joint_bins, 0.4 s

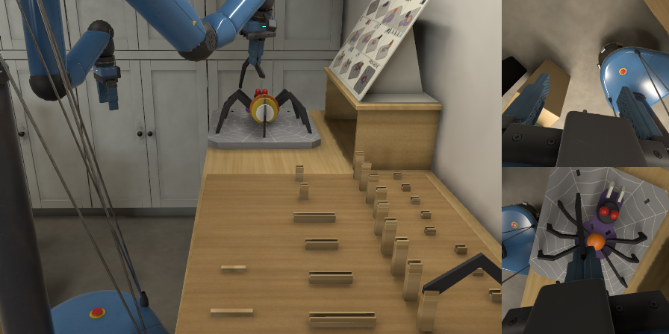R joints -24 43 76 12 -112 -60, 609 64 217, 3 22 -97, 100 -2 3, 5. L joints 47 -11 123 0 -112 -47, 270 420 56, 0 1 -100, 0 -100 -1, 94. Torso joints 690. Base. Camera -185 -1131 470, 51 77 -38, 84 -55 1

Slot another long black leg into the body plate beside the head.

115 152 51 127 174 118 1 128 128 128 128 128 128 255 128 128 128 128
